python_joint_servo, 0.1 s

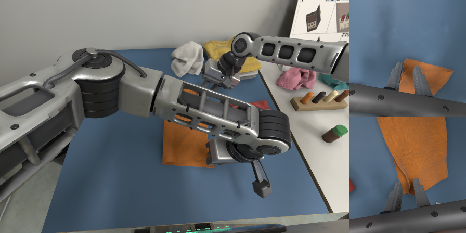R joints 74 39 -94 76 101 -57 39, 519 -146 93, 4 42 -91, 13 90 42, 24. L joints 76 -21 -107 84 74 -91 109, 271 -132 94, 14 21 -97, -1 98 21, 24. Torso joints 443. Base. Head -5 55. Camera 112 -7 546, 57 -5 -82, -9 -100 0
right.servo_j([1.285, 0.675, -1.634, 1.332, 1.765, -0.999, 0.673])
right.gripper.move(0.024)
left.servo_j([1.320, -0.370, -1.869, 1.463, 1.284, -1.590, 1.897])
left.gripper.move(0.024)
torso.move(0.443)
base.move(0.000, 0.000, 0.000)
head.move(-0.088, 0.959)

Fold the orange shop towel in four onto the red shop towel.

right.servo_j([1.320, 0.698, -1.639, 1.369, 1.738, -1.031, 0.669])
right.gripper.move(0.028)
left.servo_j([1.338, -0.346, -1.828, 1.507, 1.275, -1.569, 1.902])
left.gripper.move(0.028)
